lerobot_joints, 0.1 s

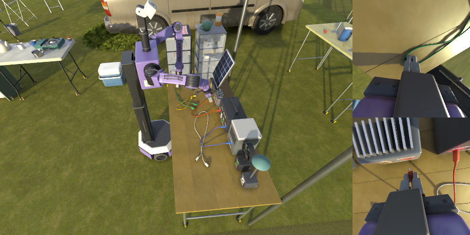R joints 101 33 46 100 -101 -52 98, 551 -176 61, 37 -2 -93, -5 -100 0, 12. L joints 113 22 15 124 -35 -6 -6, 291 141 16, -18 -37 -91, -50 -76 41, 2. Torso joints 821. Base. Camera 116 -1278 1154, 6 66 -75, 99 -15 -4
{"right_j1.pos": 100.9, "right_j2.pos": 33.5, "right_j3.pos": 45.7, "right_j4.pos": 100.0, "right_j5.pos": -101.2, "right_j6.pos": -52.2, "right_j7.pos": 97.5, "right_grip.pos": 12, "left_j1.pos": 113.0, "left_j2.pos": 22.1, "left_j3.pos": 14.8, "left_j4.pos": 124.2, "left_j5.pos": -34.7, "left_j6.pos": -6.3, "left_j7.pos": -6.0, "left_grip.pos": 2, "t1.pos": 820.7, "forward.pos": 0.0, "left.pos": 0.0, "turn_left.pos": 0.0}

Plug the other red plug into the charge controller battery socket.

{"right_j1.pos": 99.3, "right_j2.pos": 31.4, "right_j3.pos": 46.0, "right_j4.pos": 96.5, "right_j5.pos": -100.6, "right_j6.pos": -51.6, "right_j7.pos": 97.9, "right_grip.pos": 0, "left_j1.pos": 113.0, "left_j2.pos": 22.2, "left_j3.pos": 14.9, "left_j4.pos": 124.2, "left_j5.pos": -34.7, "left_j6.pos": -6.4, "left_j7.pos": -6.0, "left_grip.pos": 6, "t1.pos": 820.8, "forward.pos": 0.0, "left.pos": 0.0, "turn_left.pos": 0.0}
